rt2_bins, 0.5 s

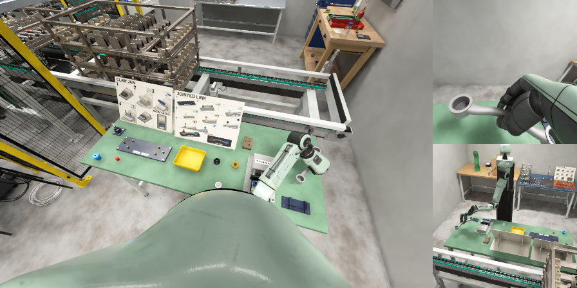R 531 -438 964, 30 -22 -93, -59 -81 0, 12, tips 18 37 148, 31 67 150, 8 69 150, -13 50 70. Base. Camera 102 10 1674, 57 8 -82, 14 -99 0

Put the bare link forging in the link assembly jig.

0 128 130 136 129 127 129 255 128 128 128 128 128 128 128 128 128 128 128 127 128 128 128
